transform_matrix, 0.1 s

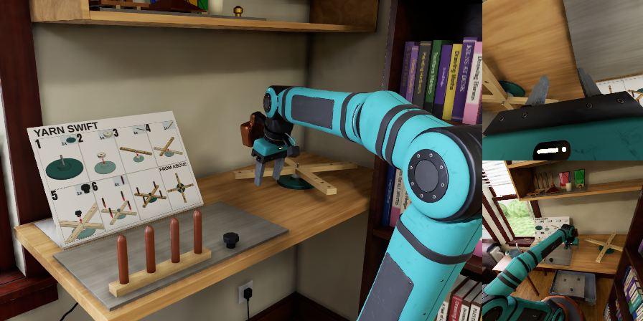R 451 -163 117, 28 -8 -96, 6 100 -7, 56. Camera -299 657 481, 69 -67 -28, -69 -72 2
matrix: -0.958 0.064 0.279 0.451 0.043 0.996 -0.082 -0.163 -0.283 -0.067 -0.957 0.117; gripper: 0.056

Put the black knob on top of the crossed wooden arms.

matrix: -0.987 -0.065 0.145 0.421 -0.070 0.997 -0.030 -0.080 -0.143 -0.040 -0.989 0.112
